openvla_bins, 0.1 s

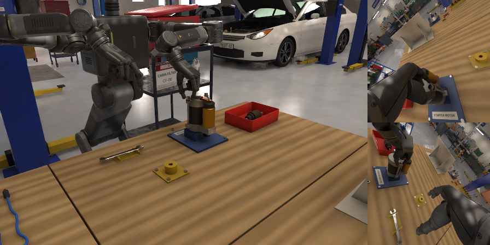R -194 -122 893, 2 92 39, 97 7 -22, 92, tips 15 -7 124, 24 100 125, 6 100 125, -10 40 66, -22 39 59. L 16 -101 1054, 3 93 37, -84 -18 52, 10, tips 15 -29 124, 16 -66 125, 6 -43 74, -10 -40 66, -22 -39 60. Base. Camera 1312, -2 -92 -39

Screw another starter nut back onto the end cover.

128 128 128 128 128 128 245 128 128 128 128 128 128 128 128 128 128 128 128 128 128 128 128 128 128 129 89 111 29 128 128 128 128 128 128 128 128 128 128 128 128 128 128 128 128 128 128
